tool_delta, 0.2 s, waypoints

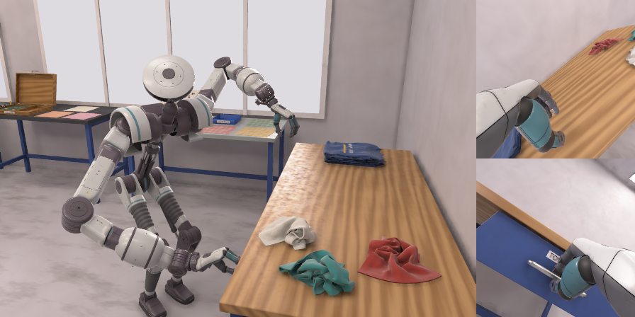R 9 905 1336, 84 50 -22, 49 -86 -13, 0, tips 22 50 152, 28 67 154, 6 65 154. L 253 533 2047, 8 100 -4, -89 9 45, 41, tips 21 -27 153, 30 -88 155, 6 -89 154. Base. Camera 1587, 0 31 95, 100 0 0

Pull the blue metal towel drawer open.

R499501498499500499500t504529486i500480491m500489495 L500501499500500500501t500500500i500500500 B500500500
